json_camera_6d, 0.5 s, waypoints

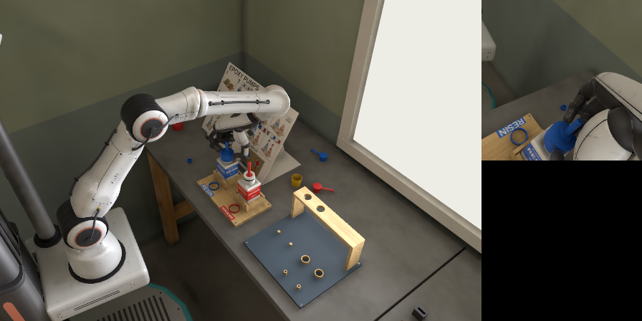R -48 -19 1472, -9 77 63, -88 -36 31, 30, tips 23 31 156, 23 102 158, 9 62 105, -14 57 94, -31 56 84. Base. Camera 1942, -1 -73 -68
{"arm": {"position": [-0.048, -0.019, 1.472], "rotation": [-0.464, 0.527, -0.712, -0.881, -0.358, 0.309], "gripper": 0.030, "thumb": [0.023, 0.031, 0.156], "index": [0.023, 0.102, 0.158], "middle": [0.009, 0.062, 0.105], "ring": [-0.014, 0.057, 0.094], "little": [-0.031, 0.056, 0.084]}, "base": [0.000, 0.000, 0.000]}

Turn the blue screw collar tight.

{"arm": {"position": [-0.049, -0.017, 1.472], "rotation": [-0.400, 0.525, -0.752, -0.912, -0.313, 0.266], "gripper": 0.027, "thumb": [0.024, 0.034, 0.155], "index": [0.024, 0.100, 0.156], "middle": [0.009, 0.062, 0.105], "ring": [-0.014, 0.057, 0.093], "little": [-0.030, 0.056, 0.084]}, "base": [0.000, 0.000, 0.000]}
